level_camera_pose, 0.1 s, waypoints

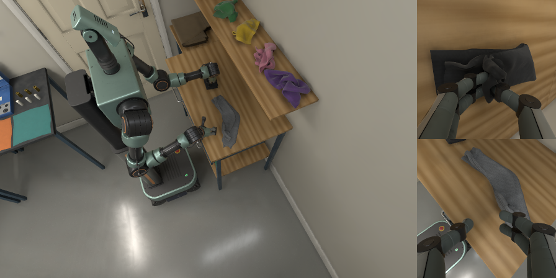R -75 1215 659, 27 79 55, 95 -13 -29, 39, tips 0 -29 146, 12 27 147, -12 28 147. L -65 1307 1114, -10 87 49, -18 -50 85, 0, tips 0 10 146, 12 -5 146, -12 -5 146. Base. Camera 2148, -6 90 44, 100 6 0
R481804415527579555595487471039t500500500i500500500m500500500 L484827528490587549482450585000t500500500i500500500m500500500 B500500500

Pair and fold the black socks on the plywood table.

R481804415527579555595487471040 Lt500477487i500516492m500516492
